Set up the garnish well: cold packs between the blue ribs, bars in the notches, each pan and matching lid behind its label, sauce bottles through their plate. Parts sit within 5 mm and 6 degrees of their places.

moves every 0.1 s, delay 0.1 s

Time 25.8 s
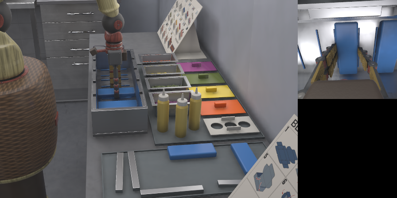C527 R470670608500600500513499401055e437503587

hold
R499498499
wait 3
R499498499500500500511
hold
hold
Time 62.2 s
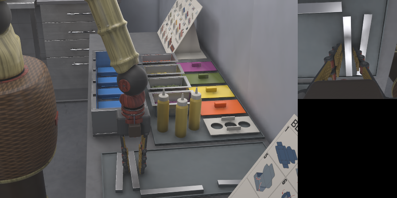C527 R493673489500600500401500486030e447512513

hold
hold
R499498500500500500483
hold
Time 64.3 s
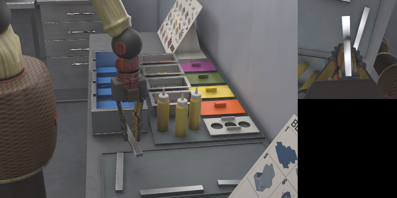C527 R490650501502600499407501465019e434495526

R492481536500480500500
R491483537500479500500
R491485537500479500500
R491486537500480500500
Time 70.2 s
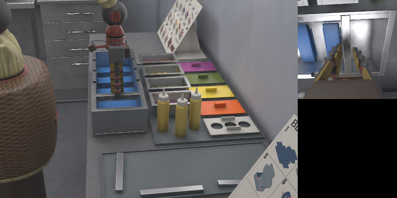C527 R475649567500600500513500401030e425488558

R500477479500512500500
R502486471500517501500
R502493467500519501500
R502498466500520500500
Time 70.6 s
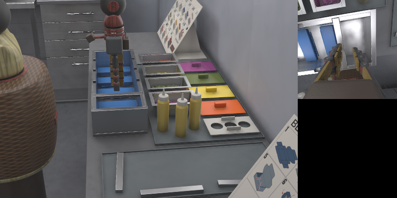C527 R476640560500600500499500400030e418483554

R502500466500520500500
R501501466499520500500
R501502466499520500500
R501503466499520500500
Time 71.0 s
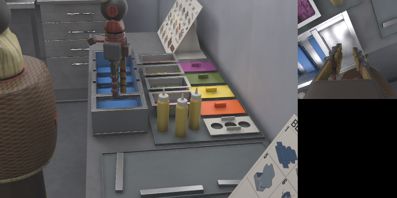C527 R477641547500600501471501404030e419484549

R501505466500520500500
R502505466499519500500
R502506466499519500500
R501506467499520500500
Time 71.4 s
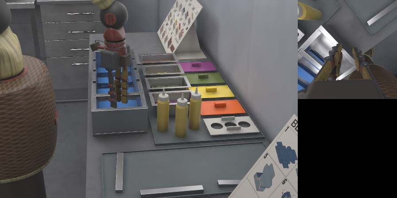C527 R478643533500600501446501416030e422485543

R501507467499520499500
R501508467499519499500
R502508467499519500500
R502508467500520500500
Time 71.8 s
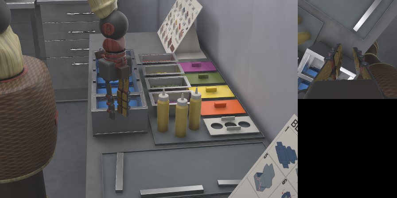C527 R479646520500600500425500434030e425488536

R502509467500520500500
R501510467499520500500
R501511467499519500500
R501513468499519500500
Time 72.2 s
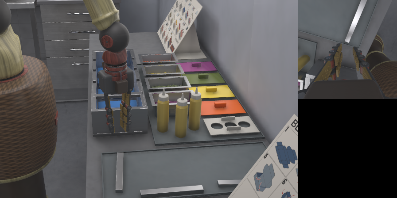C527 R481650507500600501410500457030e430492528

R502514468499519499500
R501516470499519499500
R501517474499516500500
R500518482499512500500
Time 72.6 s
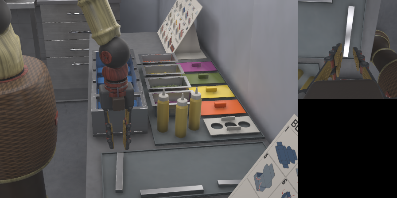C527 R482657494500600501402500483030e434497520

R500516489499507500500
R500509496
hold
hold
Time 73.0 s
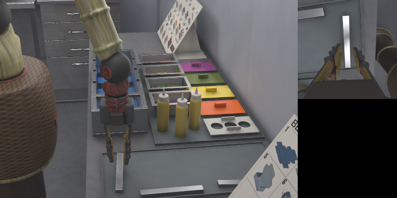C527 R482664488499600500400499494030e438503515

hold
hold
hold
hold
R499498502
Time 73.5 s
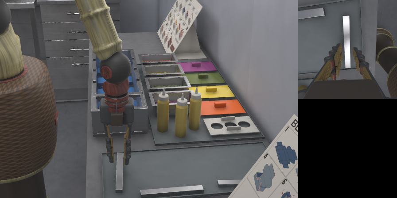C527 R482664488500600500400500494030e438503515

hold
hold
hold
R499505499500501500500
R499512496
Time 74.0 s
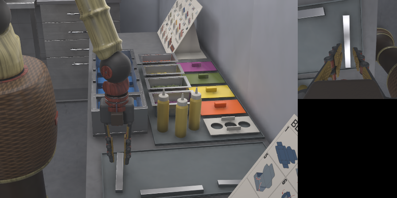C527 R482664488500600500400500494030e438503515

R499518496
R500519498
R499516501
R499510502500500499500
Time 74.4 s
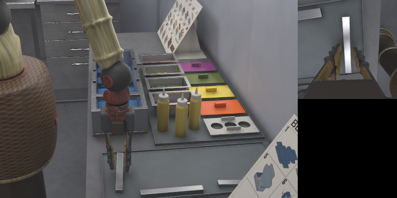C527 R482670487499600500400499495030e441508512

R499503501
hold
hold
hold
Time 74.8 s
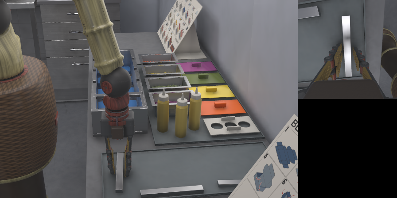C527 R482673487500600500400500495030e442510511

R499499501500500500483
hold
hold
hold
hold
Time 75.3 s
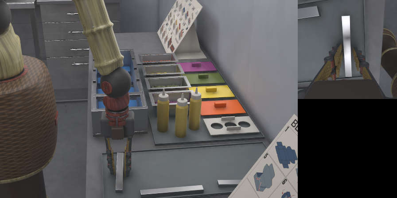C527 R482674487500600500400500495029e443510511

hold
hold
hold
R499496501500500500491
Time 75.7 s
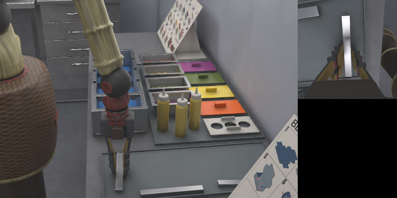C527 R482674487500600500400500495020e442510511

R499485501
R499472503500499500500
R498458511499495500500
R496452521500491500500
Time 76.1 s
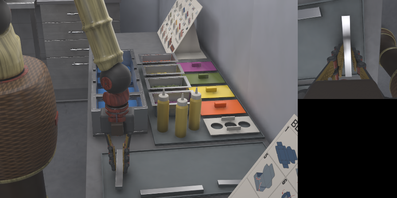C527 R483669487500600500400500495019e440506513

R496452532500487500500
R496458539500484500500
R496466544500481500500
R496473546500480500500
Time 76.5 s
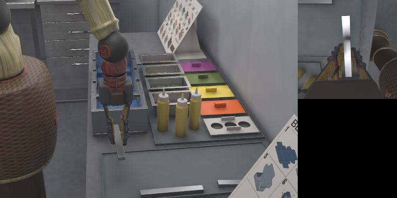C527 R481651498501600499402501479019e430493524

R495478547500480500500
R495481548500480500500
R495484548501480500500
R495487547501480500500
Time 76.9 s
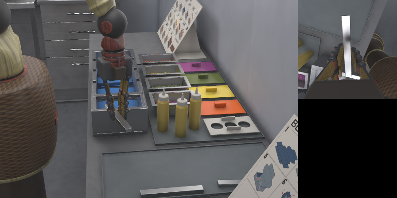C527 R479642516502600498412500453019e422486536

R495489547501480500500
R495490547500480499500
R495492547500479499500
R495492547501479499500
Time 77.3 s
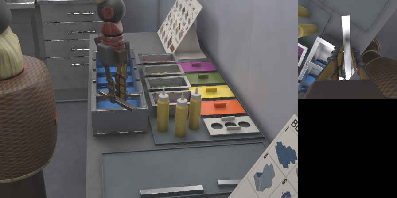C527 R478637535502600498428500431019e416482545

R495493546501480500500
R495493546501480500500
R495494546501480500500
R495494546501480500500
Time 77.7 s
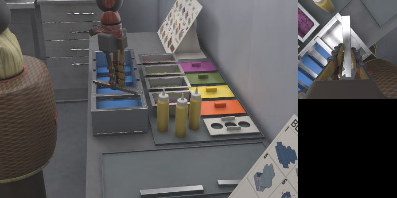C527 R476635553504600498450500413019e412480551

R495495546500480500500
R495497546500479499500
R496499547501479499500
R495501546501480500500
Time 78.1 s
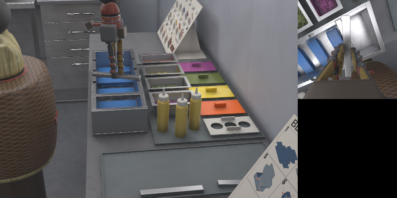C527 R474633571505600498476499403019e410480558

R495505544501481500500
R495510541501482500500
R497516531501486500500
R498519520501491500500
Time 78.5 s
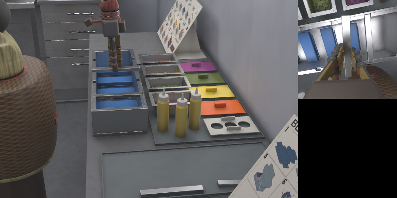C527 R472636589505600499502499400019e412481564

R498518508501496500500
R499512502
R498507499
R499504499
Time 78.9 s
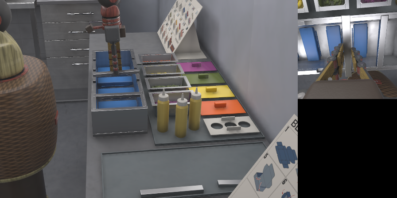C527 R472643594505600500510500401019e417485569

R499502499
hold
hold
hold
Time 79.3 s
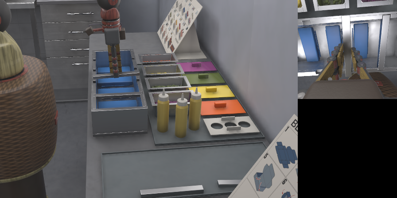C527 R472645594505600500510500401019e418486569

hold
hold
R498498498
hold
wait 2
